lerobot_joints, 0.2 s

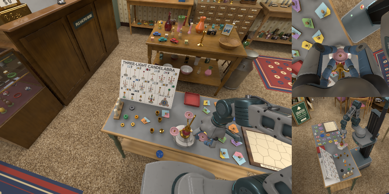R joints 85 -102 -1 137 0 44 -82, 319 -92 153, -1 0 -100, -16 99 0, 43, tips 0 -27 157, 27 0 157, 0 35 157, -35 0 158. Torso joints 581. Base. Head 8 50. Camera 17 174 788, 64 9 -77, 14 -99 0
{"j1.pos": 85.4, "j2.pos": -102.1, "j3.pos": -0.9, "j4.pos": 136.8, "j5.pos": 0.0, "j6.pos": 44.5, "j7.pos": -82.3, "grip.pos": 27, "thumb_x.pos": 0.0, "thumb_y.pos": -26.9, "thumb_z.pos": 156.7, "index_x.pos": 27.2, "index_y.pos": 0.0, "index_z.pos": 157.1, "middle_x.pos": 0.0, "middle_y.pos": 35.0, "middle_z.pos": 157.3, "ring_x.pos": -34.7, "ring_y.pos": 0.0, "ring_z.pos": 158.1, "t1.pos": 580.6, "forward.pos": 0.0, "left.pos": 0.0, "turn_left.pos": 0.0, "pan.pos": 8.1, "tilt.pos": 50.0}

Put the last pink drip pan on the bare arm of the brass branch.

{"j1.pos": 86.1, "j2.pos": -102.6, "j3.pos": 0.8, "j4.pos": 137.3, "j5.pos": -0.1, "j6.pos": 41.9, "j7.pos": -82.6, "grip.pos": 18, "thumb_x.pos": 0.0, "thumb_y.pos": -19.2, "thumb_z.pos": 153.6, "index_x.pos": 12.3, "index_y.pos": 0.0, "index_z.pos": 151.1, "middle_x.pos": 1.0, "middle_y.pos": 17.2, "middle_z.pos": 150.5, "ring_x.pos": -15.7, "ring_y.pos": 1.0, "ring_z.pos": 151.2, "t1.pos": 580.3, "forward.pos": 0.0, "left.pos": 0.0, "turn_left.pos": 0.0, "pan.pos": 8.0, "tilt.pos": 50.0}
